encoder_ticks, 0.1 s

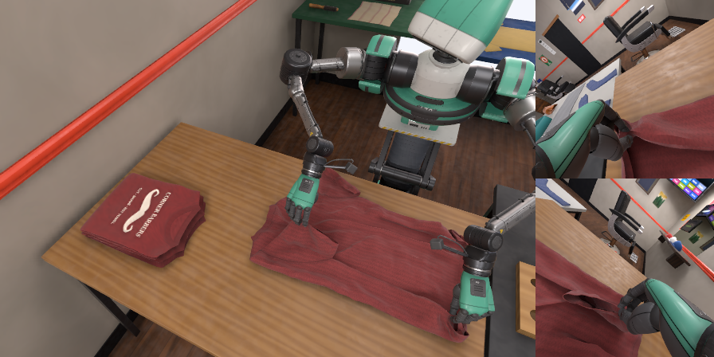R joints 114 53 -113 96 59 -48 59, 645 -235 920, 14 0 -99, 99 1 14, 0, tips 17 49 121, 23 58 125, 4 55 125, -13 51 122, -27 53 110. L joints 87 34 -85 68 45 -58 62, 719 212 854, 10 0 -100, -96 -26 -10, 0, tips 16 -40 123, 17 -54 124, 7 -45 63, -10 -43 56, -22 -42 51. Torso joints 212. Base. Camera 1207 -60 1746, -60 -31 -74, -43 90 -3
3341,2650,764,3142,2717,1504,2722,0,17,49,121,23,58,125,4,55,125,-13,51,122,-27,53,110,3037,2434,1081,2826,2561,1383,2755,0,16,-40,123,17,-54,124,7,-45,63,-10,-43,56,-22,-42,51,212,0,0,2048

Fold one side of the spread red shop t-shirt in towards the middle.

3347,2651,774,3145,2718,1500,2722,0,19,73,107,20,39,117,5,46,120,-13,51,122,-27,53,110,3039,2447,1081,2849,2550,1380,2763,0,20,-72,107,23,-25,108,7,-44,63,-11,-43,56,-21,-41,52,212,0,0,2048
